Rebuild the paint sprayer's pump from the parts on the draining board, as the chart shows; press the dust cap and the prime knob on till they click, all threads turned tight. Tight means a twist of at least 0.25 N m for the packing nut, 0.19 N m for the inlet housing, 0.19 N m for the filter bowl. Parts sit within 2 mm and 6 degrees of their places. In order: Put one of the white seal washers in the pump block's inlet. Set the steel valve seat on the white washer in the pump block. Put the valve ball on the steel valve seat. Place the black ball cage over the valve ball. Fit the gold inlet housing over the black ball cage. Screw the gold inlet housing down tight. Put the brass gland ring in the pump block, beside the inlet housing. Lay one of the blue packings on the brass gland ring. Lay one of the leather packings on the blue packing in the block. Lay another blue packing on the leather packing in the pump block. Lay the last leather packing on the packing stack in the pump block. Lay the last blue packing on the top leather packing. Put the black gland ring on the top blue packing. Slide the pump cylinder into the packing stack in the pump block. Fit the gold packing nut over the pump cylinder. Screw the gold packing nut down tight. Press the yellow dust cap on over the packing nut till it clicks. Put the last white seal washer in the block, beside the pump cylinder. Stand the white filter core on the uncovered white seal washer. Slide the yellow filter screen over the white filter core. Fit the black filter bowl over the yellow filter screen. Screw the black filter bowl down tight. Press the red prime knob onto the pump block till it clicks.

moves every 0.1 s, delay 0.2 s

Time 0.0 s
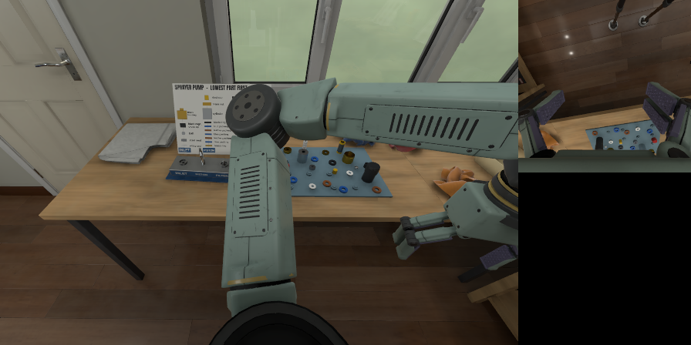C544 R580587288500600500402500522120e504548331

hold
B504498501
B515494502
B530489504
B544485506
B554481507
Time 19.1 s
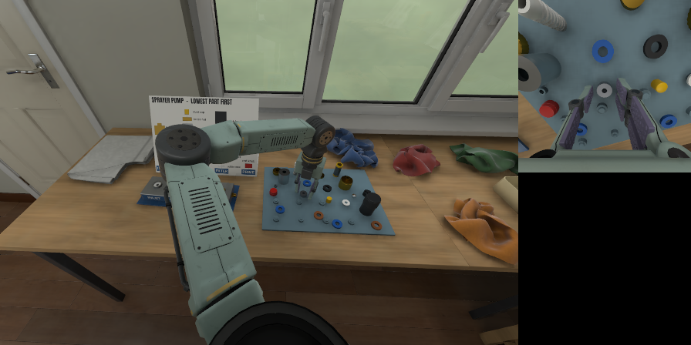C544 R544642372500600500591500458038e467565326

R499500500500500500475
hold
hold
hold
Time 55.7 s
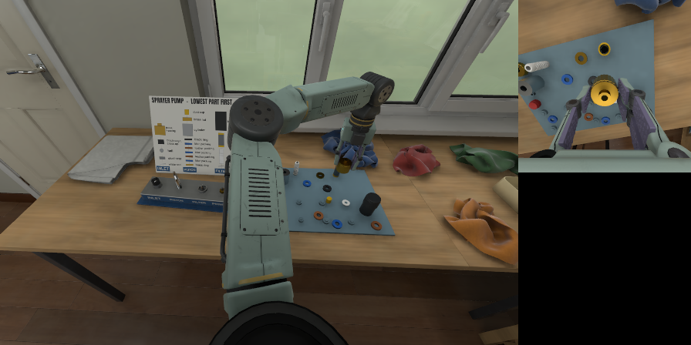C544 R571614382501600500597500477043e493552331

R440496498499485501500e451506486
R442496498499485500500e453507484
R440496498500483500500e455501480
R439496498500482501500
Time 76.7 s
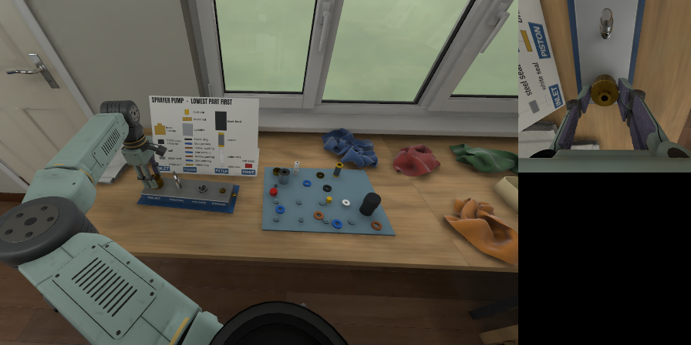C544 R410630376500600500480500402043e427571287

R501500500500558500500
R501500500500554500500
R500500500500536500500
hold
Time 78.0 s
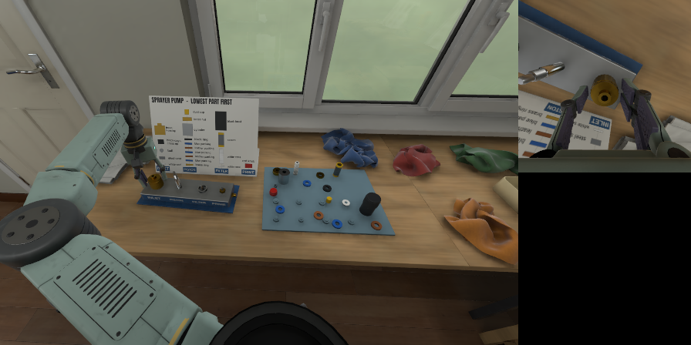C544 R410630376500600500405500468054e427573287

R500500500500466500500
R500500500500449500500
R500500500500444500500
R501500500500444500500
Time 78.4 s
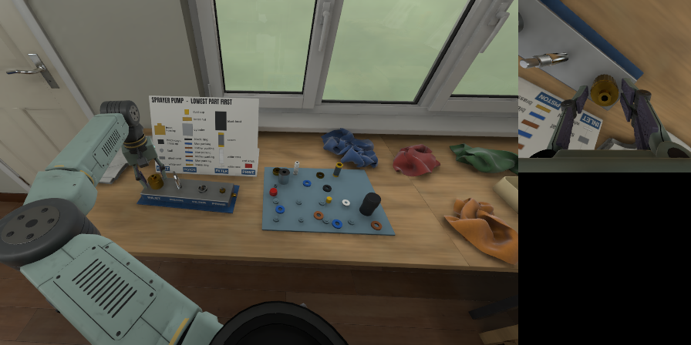C544 R410630376500600500419500441054e427572287

R501500500500442500500
R500499500500442499500
R499499500500443499500
R499500500500442500500
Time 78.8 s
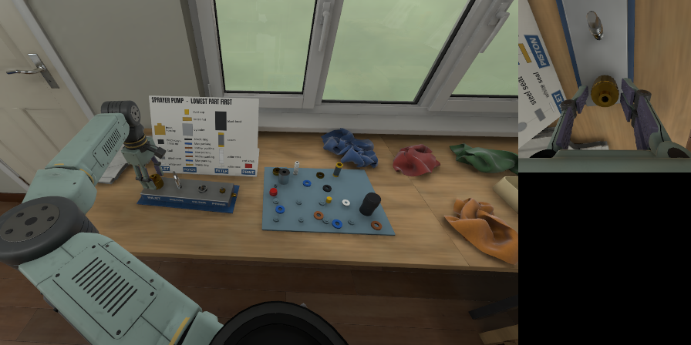C544 R410630376500600500497500400054e427571287

R501501500500442500500
R501500500500443500500
R500500500500443500500
R500500500500442500500e500500500
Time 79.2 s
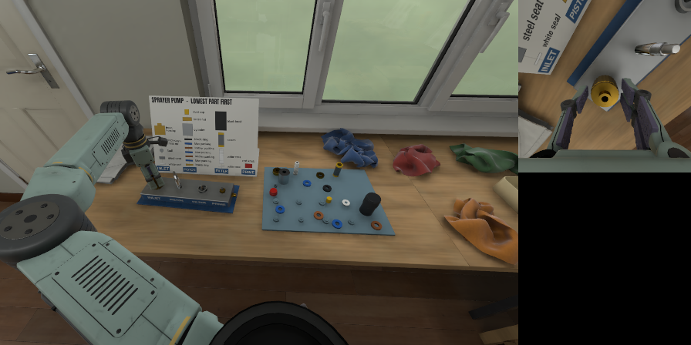C544 R410630376500600500571500430054e427570287

R500500500500442500500
R500500500500443500500
R499499500500443500500
R500500500500443500500
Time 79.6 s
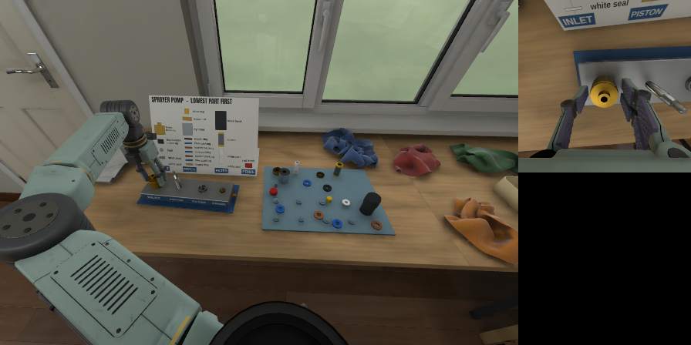C544 R410630376500600500600500504054e428569287

R500500500500443500500
R500500500500443500500
R500500500500443500500
R500500500500455500500
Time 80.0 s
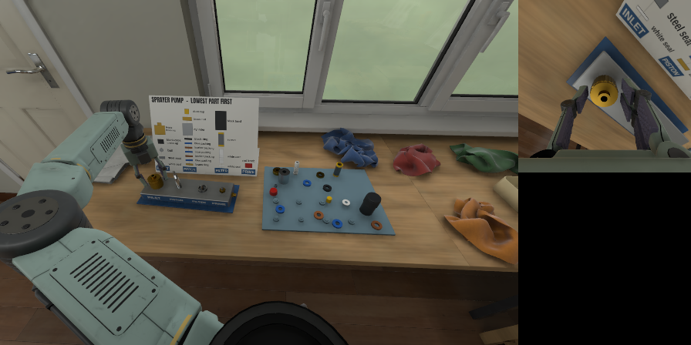C544 R410630376500600500565500576054e428567287

R500500500500476500500
hold
hold
R500500500500500500478
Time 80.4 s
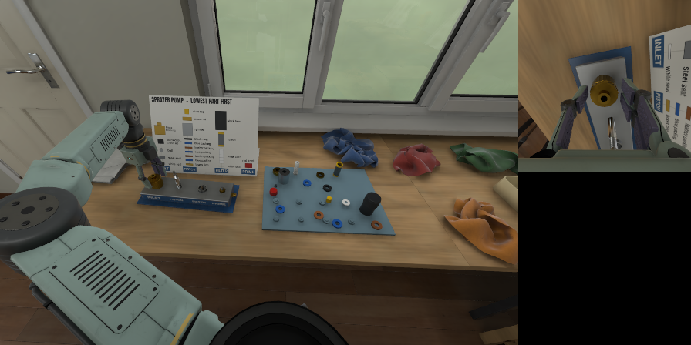C544 R410630376500600500529500596054e428567287

hold
hold
hold
hold
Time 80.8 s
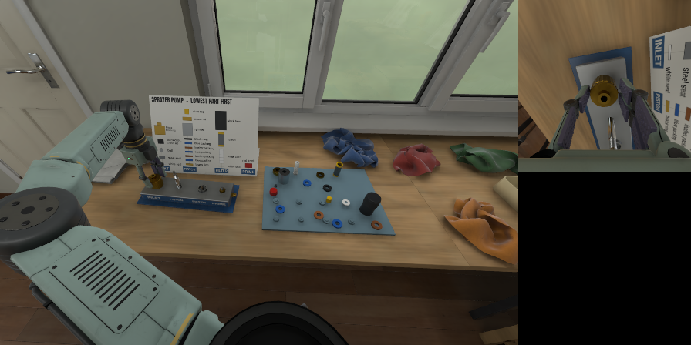C544 R410630376500600500529500596044e428566287

hold
R500500500500513500500
R500500500500534500500
R500500500500551500500
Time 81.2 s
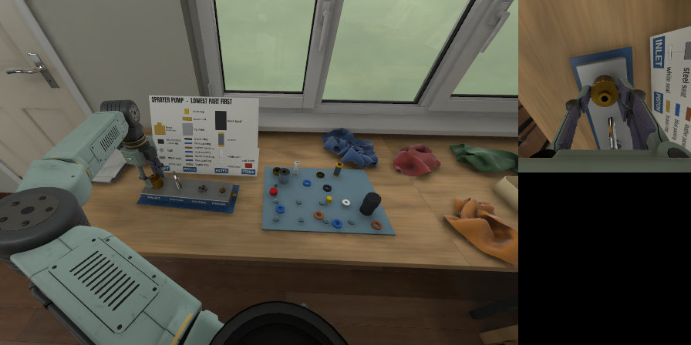C544 R410630376500600500534500594044e428567287

R500500500500556500500
R500500500500557500500
R500500500500557500500
R500500500500558500500
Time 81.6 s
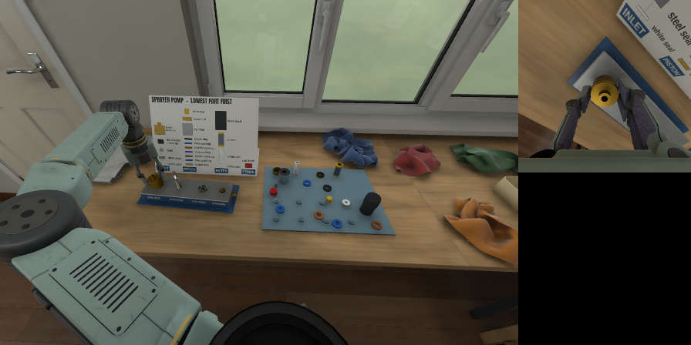C544 R410630376500600500589500545044e428568287

R500500500500557500500
R500500500500557500500
R500500500500557500500
R500500500500556500500
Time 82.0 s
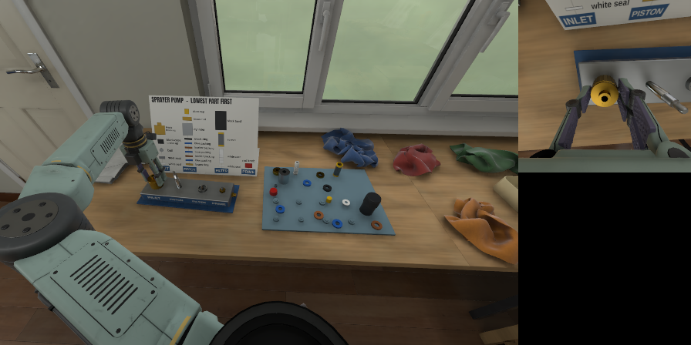C544 R410630376500600500593500464044e427570287

R500500500500558500500
R500500500500557500500
R500500500500557500500
R500500500500558500500
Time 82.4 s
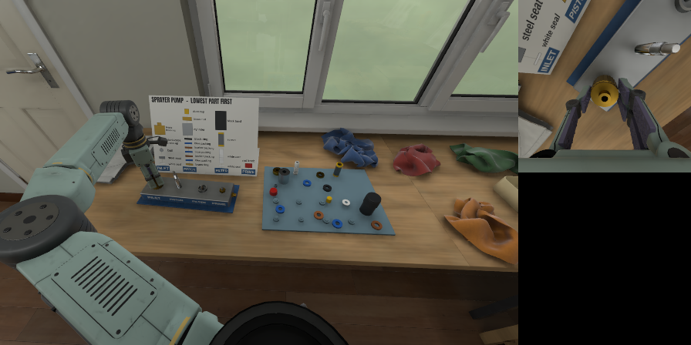C544 R410630376500600500538500408044e427571287

R500500500500557500500
R500500500500558500500
R500500500500557500500
R500500500500547500500
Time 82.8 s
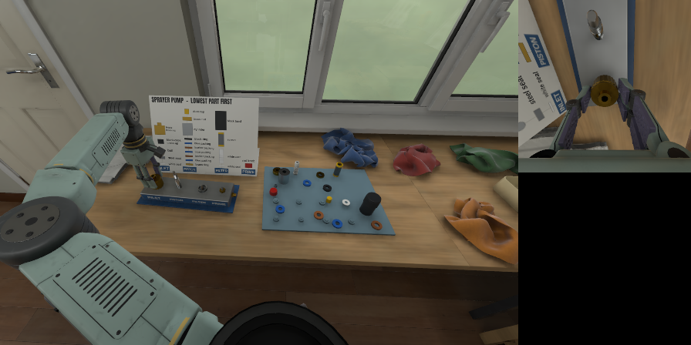C544 R410630376500600500460500408043e427572287

R499500500501525501500
R499500502501509501500
hold
R500500501
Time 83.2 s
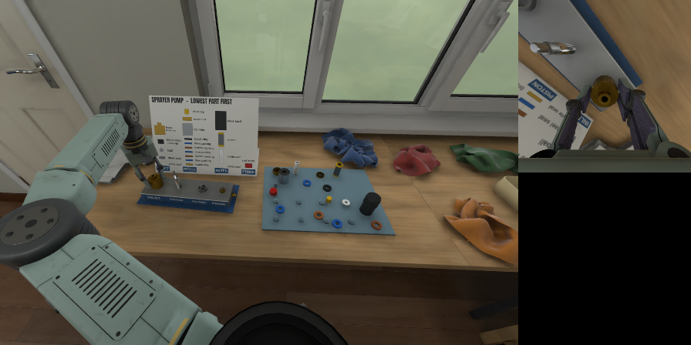C544 R410630376500600500427500432044e427572287

hold
hold
R500500501500501500510
hold
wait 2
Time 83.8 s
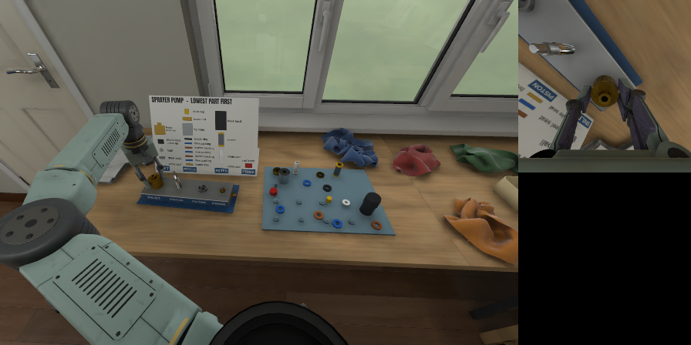C544 R410630376500600500426500432045e427572287

hold
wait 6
R500499500
R500491500
R500481500
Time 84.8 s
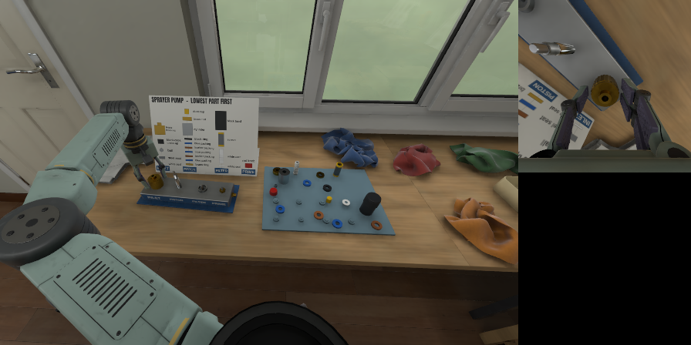C544 R410630376500600500426500433054e427572287

R501469500
R505463501
R522467503
R541478506500500500490
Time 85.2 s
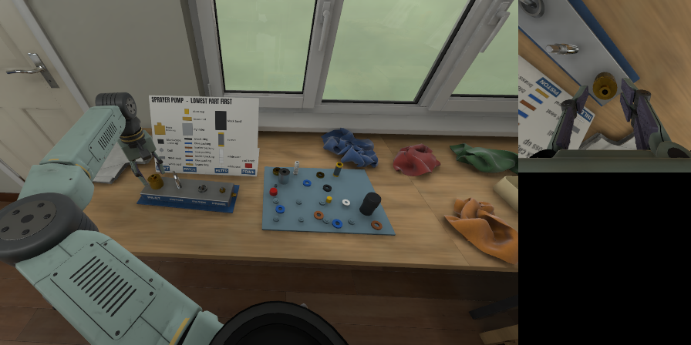C544 R411621376500600500426500433054e428567288

R554490507500499500500
R556497507499497500500
R557500508499496500500
R558500508500495500500
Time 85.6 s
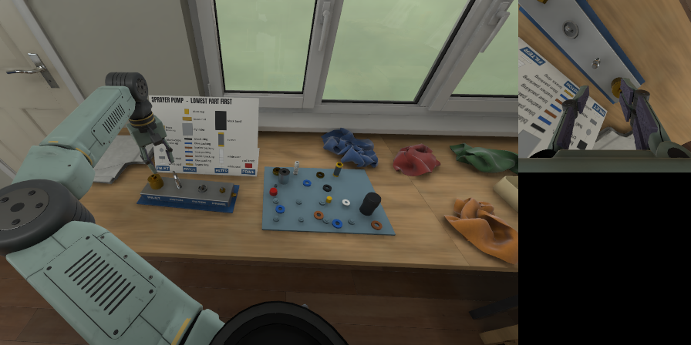C544 R428613378500600500427500432045e430563289

R557502508500492499500
R558503508500490499500
R557504508500488499500
R558504507500487499500
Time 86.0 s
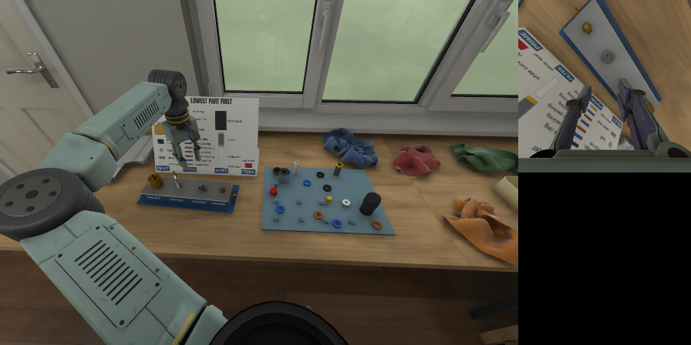C544 R451613382500600500433500426044e433561295

R556504507500485500500
R558504508500482500500
R558504508500480500500
R556504507500481499500
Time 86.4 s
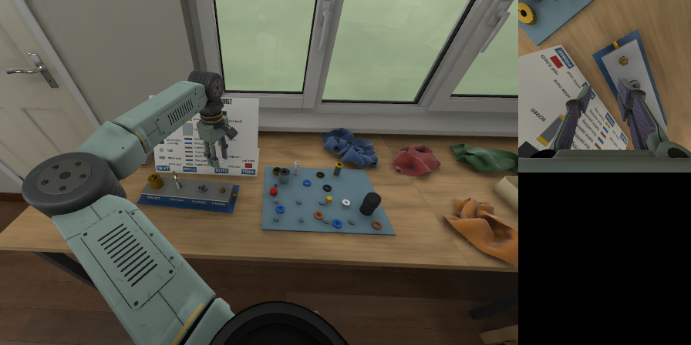C544 R475615385499600500450500414044e441560304

R557504507500480499500
R555504508500480499500
R556504508500481500500
R557504507501482500500
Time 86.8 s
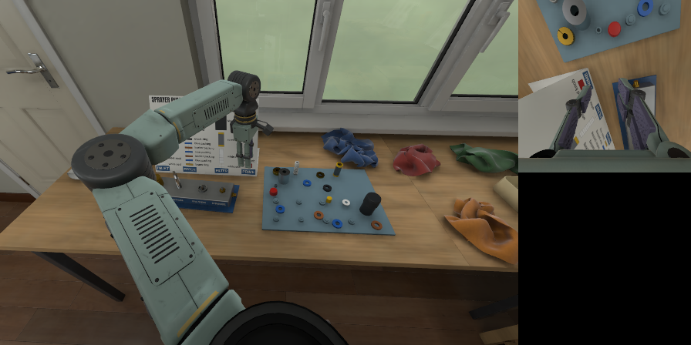C544 R499616388500600499476499403044e451559314

R558504507501483500500
R557503508500485500500
R558504508500487499500
R558504508501489499500
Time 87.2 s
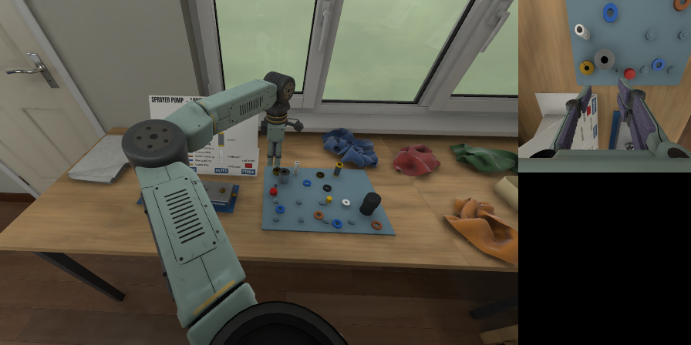C544 R522618391500600500501500400044e466559324

R557504507501491500500
R556504507500493500500
R557506507500496500500
R553510507501497500500
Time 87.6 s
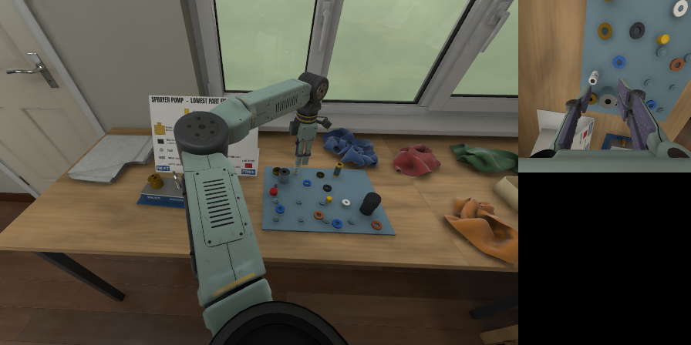C544 R546619395500600499516500401044e485560332

R538524505
R519538503
R506539502
R501527501
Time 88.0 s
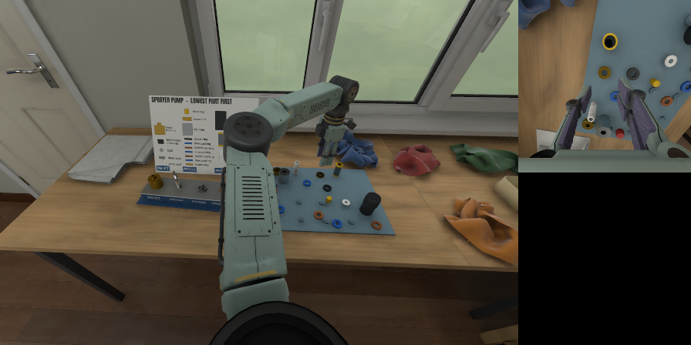C544 R564627397499600499520500402044e499566336

R499513500
R499505500
hold
hold
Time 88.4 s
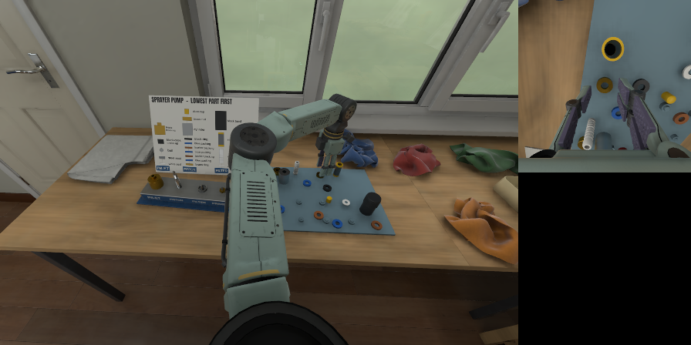C544 R565636397500600500520500402044e499570336

hold
R500506500
R500512500
R500517500
R500515500500500500475
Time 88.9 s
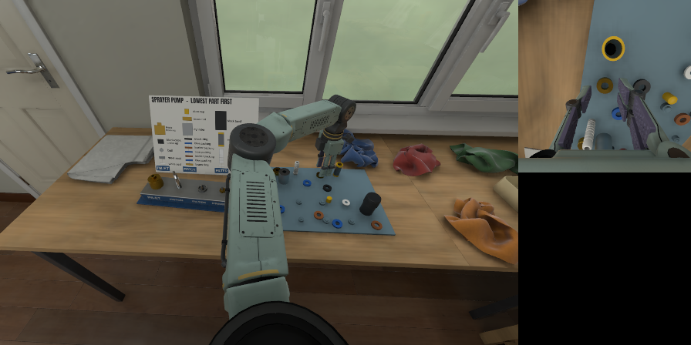C544 R565638397500600500520500402044e499571336

R500510500
R500504500
hold
hold
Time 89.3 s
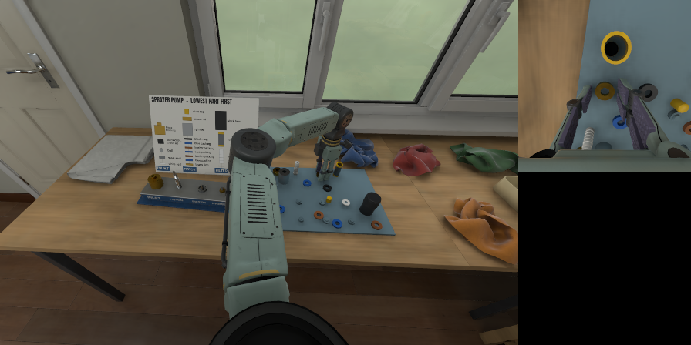C544 R565643397500600500520500402036e499573336

hold
hold
hold
R499492501
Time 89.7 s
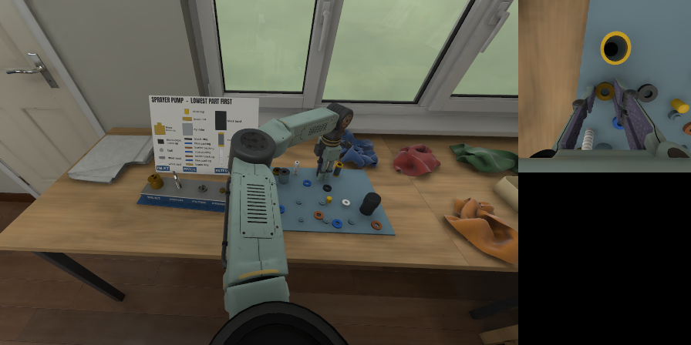C544 R565643397500600500520500402029e499573336

R497482500
R488469498
R476463495
R462463494
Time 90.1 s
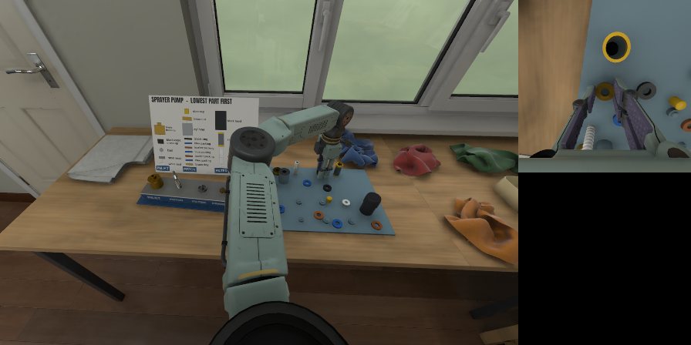C544 R564638397500600500520500402029e497569336

R453470492
R447480491499499500500
R445487491
R443492490499499500500
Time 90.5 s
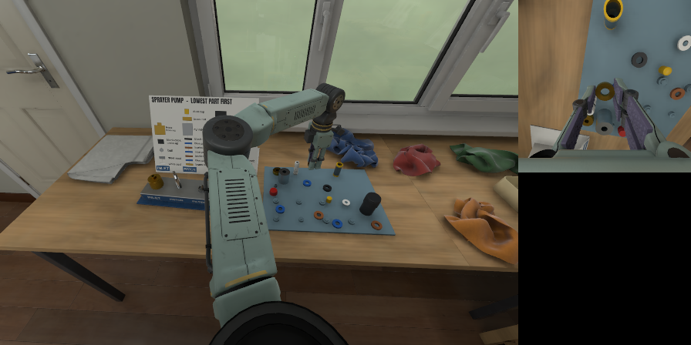C544 R548624394500600501520501402029e480562331

R443492490499499500500
R442492490
R444492490499499500500
R443492490500498500500
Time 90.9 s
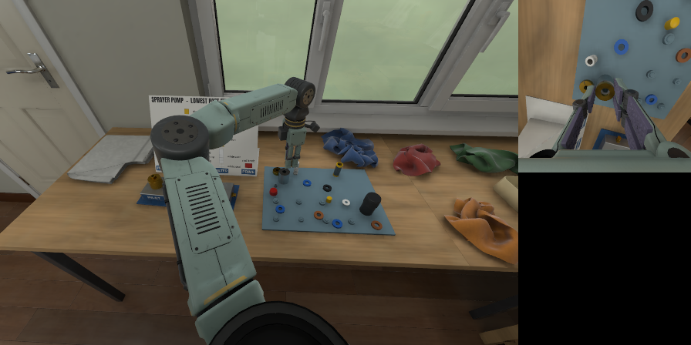C544 R525621390500600500522500402029e462559322

R444491490500498500500
R444491491
R443492491499498501500
R444492491
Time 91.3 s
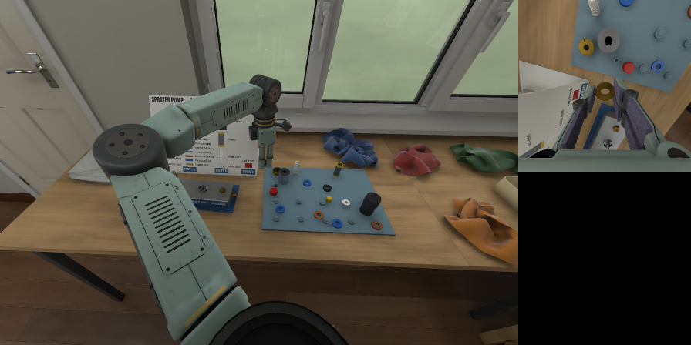C544 R501617386501600501524500403029e448557310

R444492490
R443492490500499500500
R443492490
R443492490500499500500
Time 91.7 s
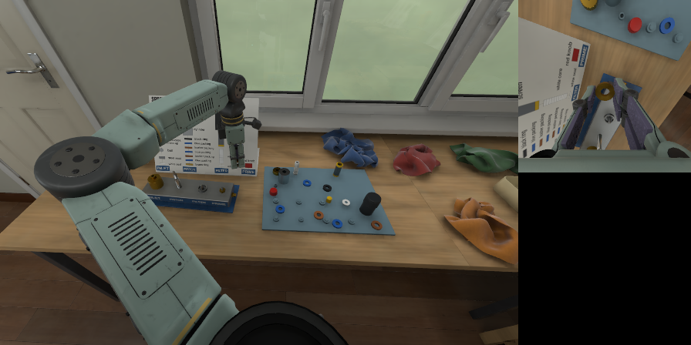C544 R478614382500600500525500403029e438556299

R443492490
R444492490500499501500
R444492491
R446495491
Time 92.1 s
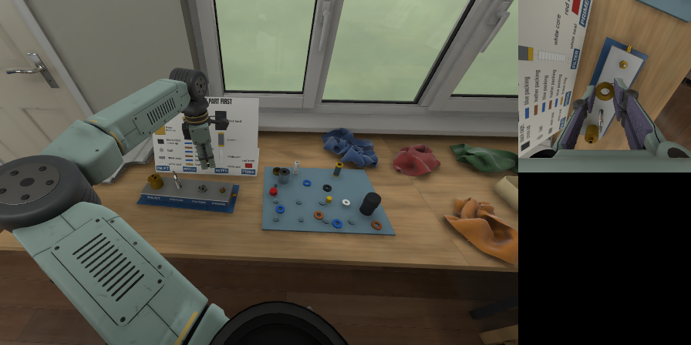C544 R455610378501600500526500403029e432556289

R451499492
R467509494
R484515497
R497512500
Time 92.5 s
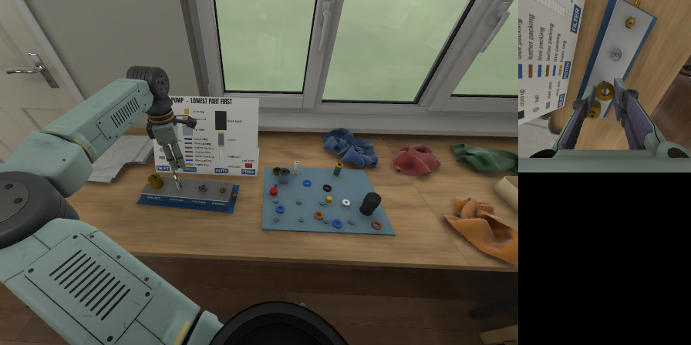C544 R433609374500600500527500404029e428558284

hold
R501500500
hold
hold
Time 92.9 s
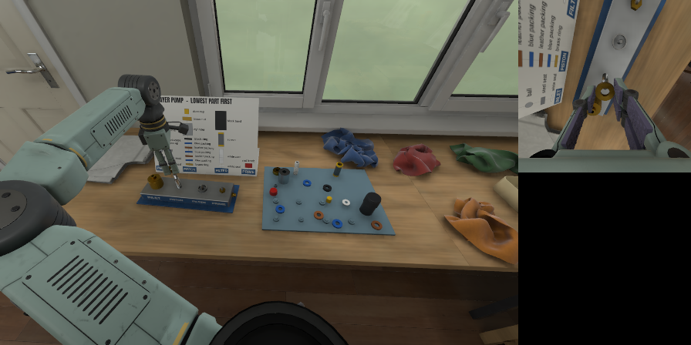C544 R431613374500600500527500404029e428559283

R501502500
R501505501
R501511501
R500516501
R500520500
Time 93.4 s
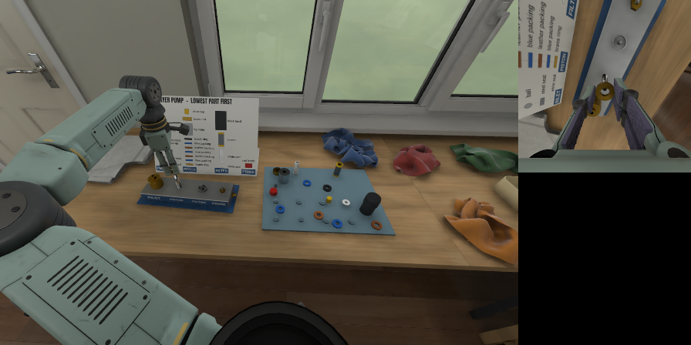C544 R432614374500600500527500404029e428560284

R500523499
R500525499
R500525500
R500524500
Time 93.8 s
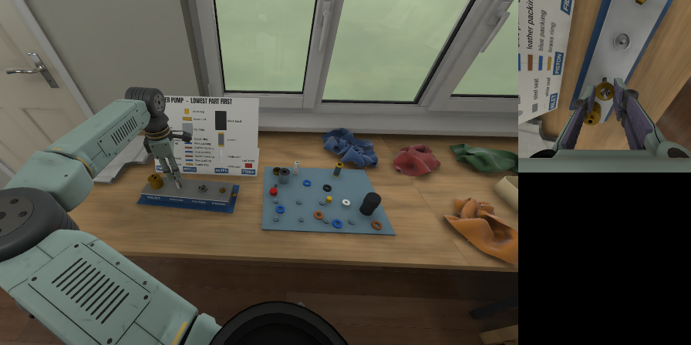C544 R432623374500600500527500404029e427564283

R500523500
R500517500
R500512500
hold
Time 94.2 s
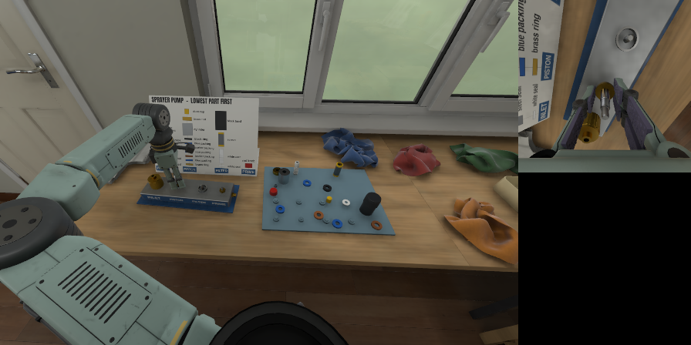C544 R432633374500600500527500404029e426569283

hold
hold
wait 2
R500500500500500500511
hold
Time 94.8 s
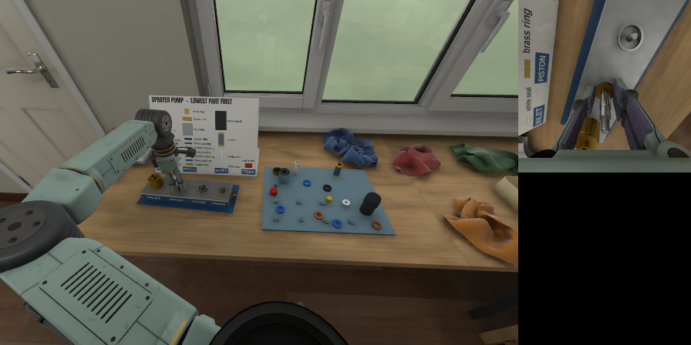C544 R432635374500600500527500404029e426569283

hold
hold
R500496500
R500488500
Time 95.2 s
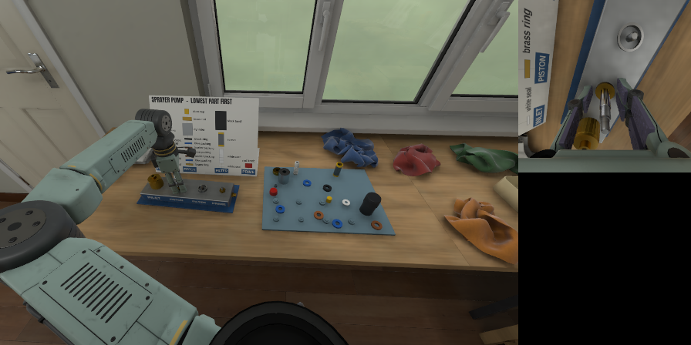C544 R432635374500600500527500404040e426569283

R500477500
R500468500
R500464500
R500463500
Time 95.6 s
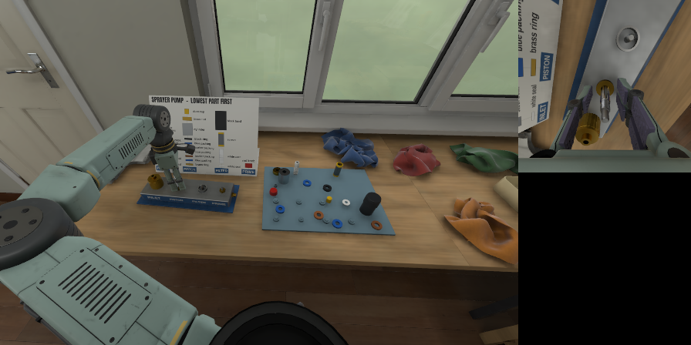C544 R432629374500600500527500404040e426565283

R503462500
R508459501
R522468503
R539486504
